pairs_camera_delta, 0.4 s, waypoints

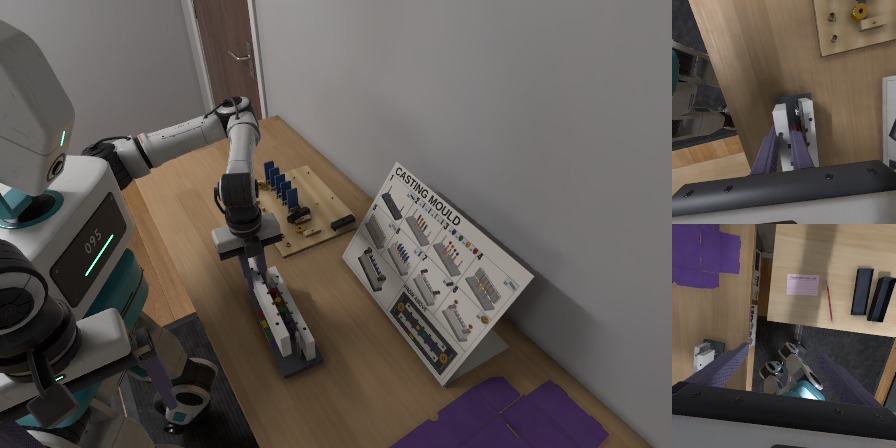R -269 241 492, 0 75 67, -85 35 -39, 128. L -180 128 933, 0 74 67, 90 -30 33, 19. Base. Camera 822, 0 -75 -67

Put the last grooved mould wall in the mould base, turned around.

R: position x=-1 y=+0 z=+0 rotation rx=+0.1 ry=-0.2 rz=-0.2 | L: position x=+2 y=+14 z=+10 rotation rx=-0.7 ry=-0.4 rz=-0.9 grip=-19 | base forward=+0 left=+0 turn_left=+0.0
